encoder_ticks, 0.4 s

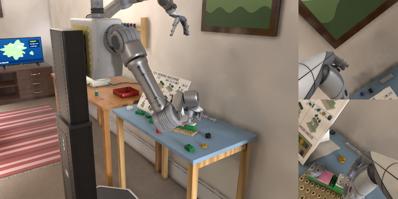R joints 8 36 -37 110 22 -55 32, 535 -196 52, -5 16 -99, 95 31 0, 16, tips 16 27 121, 19 70 122, 7 49 68, -11 47 60. L joints 110 51 -79 95 -99 79 -111, 623 43 554, 0 0 -100, -100 0 0, 104, tips 9 10 133, 25 -112 135, 6 -113 135, -11 -113 131. Torso joints 816. Base. Camera -512 -1299 687, 53 79 -31, 83 -56 -1
2135,2454,1626,3299,2303,1421,2412,16,16,27,121,19,70,122,7,49,68,-11,47,60,3294,2628,1144,3128,927,2952,791,104,9,10,133,25,-112,135,6,-113,135,-11,-113,131,816,0,0,2048

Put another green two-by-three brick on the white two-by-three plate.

2095,2469,1648,3353,2268,1395,2442,28,15,19,122,17,81,123,7,46,77,-11,45,66,3294,2629,1144,3130,927,2952,792,104,9,10,133,25,-112,135,6,-113,135,-11,-113,131,816,0,0,2048
